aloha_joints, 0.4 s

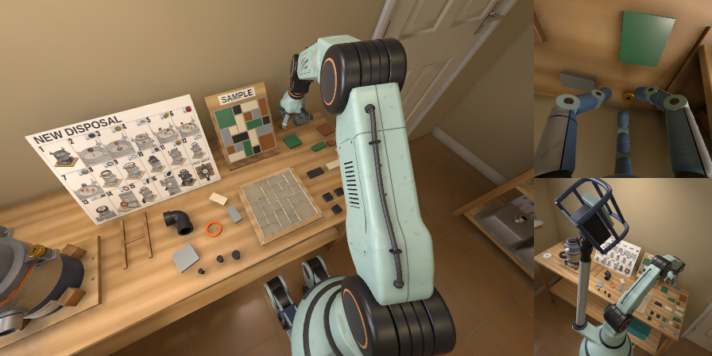R joints 18 40 71 10 46 -95, 616 -184 59, 22 0 -98, 31 95 8, 37, tips 0 -27 147, 23 13 147, -23 13 147. Torso joints 180. Base. Camera 42 180 637, 50 -23 -83, -42 -91 0
[0.310, 0.701, 1.246, 0.175, 0.808, -1.650, 0.26, 0.000, -0.027, 0.147, 0.023, 0.013, 0.147, -0.023, 0.013, 0.147, 0.180, 0.000, 0.000, 0.000]

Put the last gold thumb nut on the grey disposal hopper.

[0.281, 0.791, 1.067, 0.120, 0.963, -2.150, 0.26, 0.000, -0.027, 0.147, 0.023, 0.013, 0.147, -0.023, 0.013, 0.147, 0.180, 0.000, 0.000, 0.000]
